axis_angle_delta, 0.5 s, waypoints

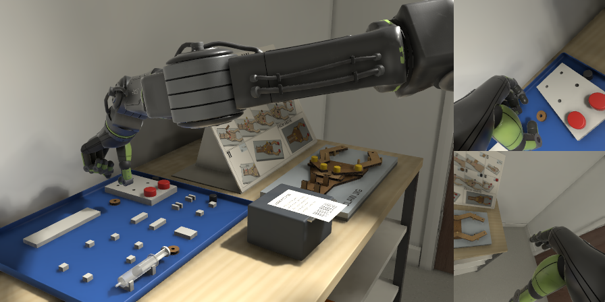R 381 -138 362, 0 0 -100, 100 0 0, 96, tips 15 -12 123, 21 106 124, 4 106 125, -13 107 122, -28 104 102. L 498 617 51, 0 -1 -100, -86 -51 1, 18, tips 17 -23 107, 17 -70 108, 6 -43 74, -10 -40 66, -21 -40 60. Base. Camera -465 675 450, 90 -28 -33, -29 -96 0

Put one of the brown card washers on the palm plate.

right position: 0.0 0.0 0.0
left position: 0.2 0.3 -5.0; rotation: 0.19 0.06 0.98 1.2; gripper: 1.9; thumb: 0.0 0.0 0.0; middle: 0.0 0.0 -0.1; ring: 0.0 0.0 0.0; little: 0.0 0.0 0.0
base: 0.0 0.0 0.0
